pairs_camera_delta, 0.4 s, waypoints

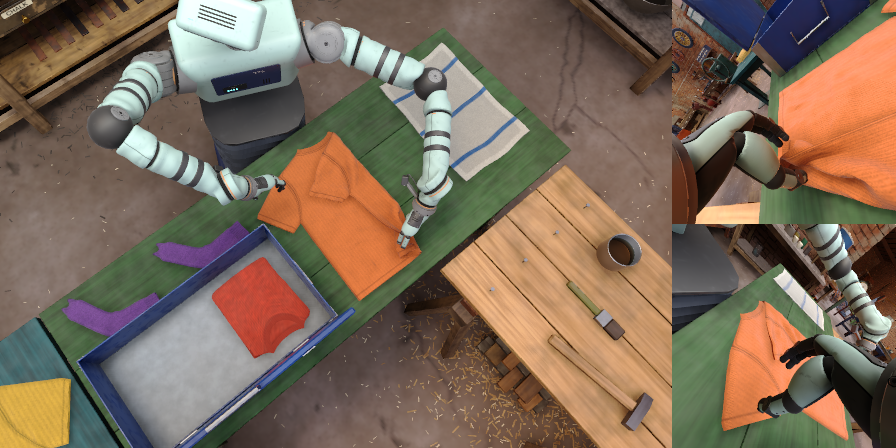R -193 -89 1438, -2 31 95, 89 -44 16, 55, tips 13 5 105, 18 73 106, 4 73 106. L 200 28 1482, -2 31 95, 43 -85 29, 45, tips 13 -10 104, 17 -68 105, 3 -68 105. Base. Camera 1470, 2 -31 -95

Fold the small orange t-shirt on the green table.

R: position x=+0 y=+1 z=-1 grip=+1 thumb thumb_x=+0 thumb_y=+0 thumb_z=+0 index index_x=+0 index_y=+0 index_z=+0 middle middle_x=+0 middle_y=+1 middle_z=+0 | L: position x=+0 y=+7 z=+21 rotation rx=-0.2 ry=+0.6 rz=+1.2 grip=-1 thumb thumb_x=+0 thumb_y=+0 thumb_z=+0 index index_x=+0 index_y=+0 index_z=+0 middle middle_x=+0 middle_y=+0 middle_z=+0 | base forward=+0 left=-1 turn_left=+0.0
